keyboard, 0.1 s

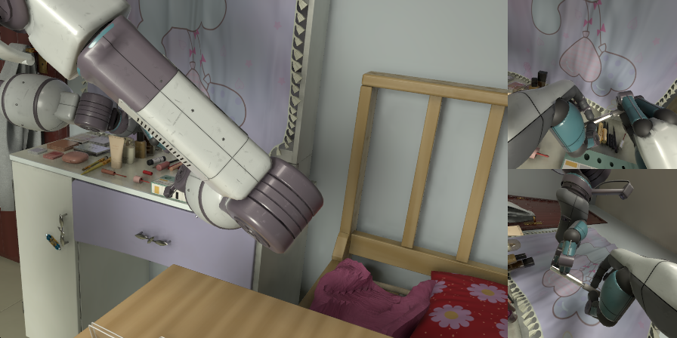R -115 377 1371, 26 16 95, -48 -84 27, 0, tips 25 44 133, 28 70 135, 9 56 78. L -181 427 1372, 78 62 2, -4 10 -99, 0, tips 24 -43 134, 27 -69 136, 9 -56 78. Base. Camera 551, 3 33 94, 100 -8 0

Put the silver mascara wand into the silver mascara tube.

R> a2
